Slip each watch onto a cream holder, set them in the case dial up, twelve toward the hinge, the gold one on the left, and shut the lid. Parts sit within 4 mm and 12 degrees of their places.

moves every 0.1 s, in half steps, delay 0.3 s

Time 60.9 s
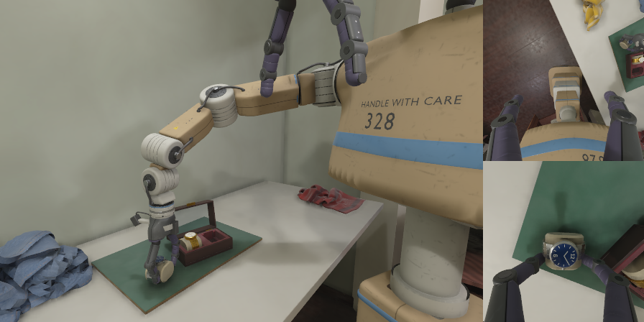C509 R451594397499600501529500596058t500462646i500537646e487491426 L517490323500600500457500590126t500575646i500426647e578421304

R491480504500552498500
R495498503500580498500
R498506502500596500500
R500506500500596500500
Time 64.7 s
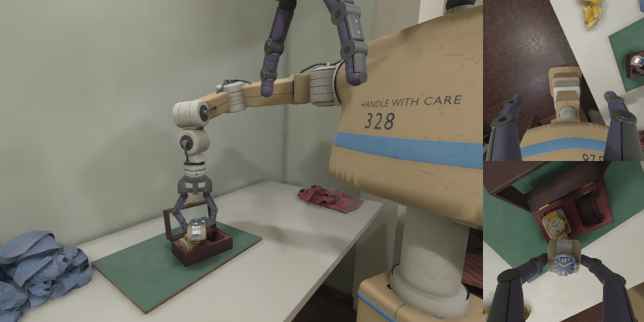C509 R472574422499600500595501532043t500470646i500531646e498484466 L517490323500600500457500590126t500575646i500426647e578421304

R504524548500478498500
R500514529500488500500
hold
hold
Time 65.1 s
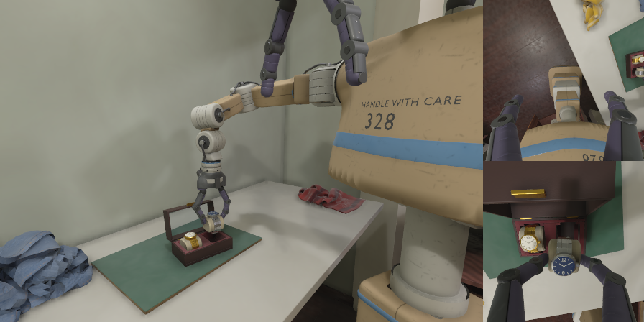C509 R478578438500600500581500559043t500470646i500531646e506485476 L517490323500600500457500590126t500575646i500426647e578421304

hold
R502496498
hold
hold
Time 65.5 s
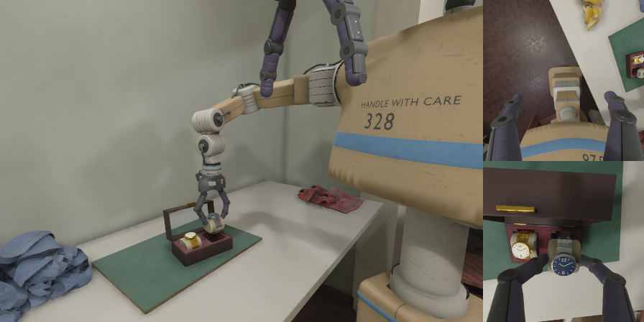C509 R478580440500600500579500562043t500470646i500531646e507485477 L517490323500600500457500590126t500575646i500426647e578421303

R503496496
hold
R502496498
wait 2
R502502498
R502510500
R502518500498500500500
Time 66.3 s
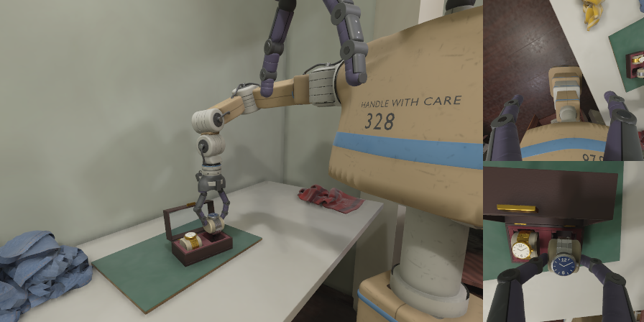C509 R478580440500600500579500562043t500470646i500531646e507485476 L517490323500600500457500590126t500575646i500426647e578421304

R502520500
R504520499
R502516498
R502516498
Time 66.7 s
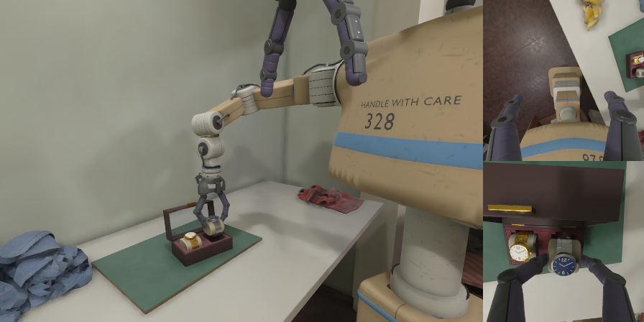C509 R477584440501600499579500562043t500470646i500531646e506486476 L517490323500600500457500590126t500575646i500426647e578421304

R502514498
R502514498
R502510498
R502504498
